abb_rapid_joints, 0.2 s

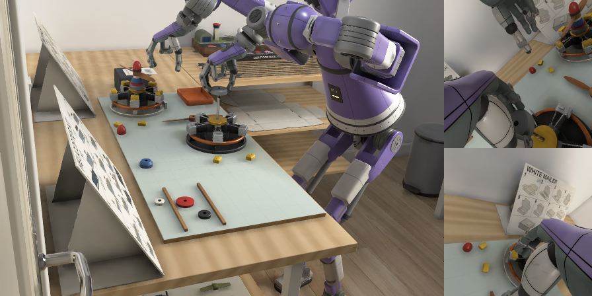R joints 159 34 -116 93 84 -98 111, 583 -219 214, 0 0 -100, 50 -87 0, 66, tips 15 6 125, 23 88 126, 6 87 125, -10 40 66. L joints 147 24 -97 111 75 -66 64, 503 -56 181, 4 1 -100, -87 49 -3, 41, tips 15 -18 124, 24 -72 125, 6 -76 125, -10 -43 56. Torso joints 311. Base. Camera 1420 1081 675, -58 -70 -43, -79 62 6
T_ROB_R: MoveAbsJ [159.1,33.9,-116.2,93.3,83.9,-97.8,110.6], vmax, fine, tool0;
T_ROB_R: g_MoveTo 66.0;
T_ROB_R: Set_thumb [14.7,6.2,124.5];
T_ROB_R: Set_index [23.4,87.6,125.6];
T_ROB_R: Set_middle [6.3,86.9,125.4];
T_ROB_R: Set_ring [-9.8,40.1,65.6];
T_ROB_L: MoveAbsJ [146.7,23.5,-97.0,111.2,74.9,-66.4,64.4], vmax, fine, tool0;
T_ROB_L: g_MoveTo 41.4;
T_ROB_L: Set_thumb [15.2,-17.7,124.3];
T_ROB_L: Set_index [24.0,-72.5,125.0];
T_ROB_L: Set_middle [6.2,-75.8,124.9];
T_ROB_L: Set_ring [-10.4,-42.7,55.9];
Set_torso [311.3];
Set_base [0.0,0.0,0.0];

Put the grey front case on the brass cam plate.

T_ROB_R: g_MoveTo 66.5;
T_ROB_R: Set_thumb [14.8,5.4,124.5];
T_ROB_R: Set_index [23.3,87.5,125.6];
T_ROB_R: Set_middle [6.3,87.1,125.4];
T_ROB_R: Set_ring [-9.9,40.0,65.7];
T_ROB_L: MoveAbsJ [146.0,23.8,-97.1,111.2,74.3,-65.5,64.2], vmax, fine, tool0;
T_ROB_L: g_MoveTo 26.5;
T_ROB_L: Set_thumb [16.6,-38.4,120.3];
T_ROB_L: Set_index [22.8,-64.3,123.4];
T_ROB_L: Set_middle [6.2,-65.0,122.1];
T_ROB_L: Set_ring [-10.4,-42.7,55.8];
Set_base [-0.1,0.2,0.0];
